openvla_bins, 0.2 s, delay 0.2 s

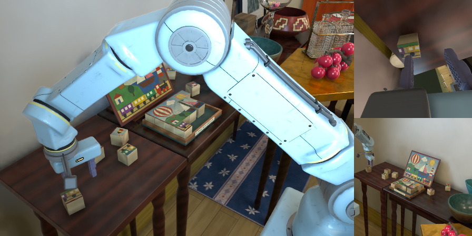R -244 146 696, -1 82 57, 79 -35 51, 48. Base. Camera 595, 1 -82 -57

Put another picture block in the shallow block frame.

125 130 127 129 128 129 172 128 128 128
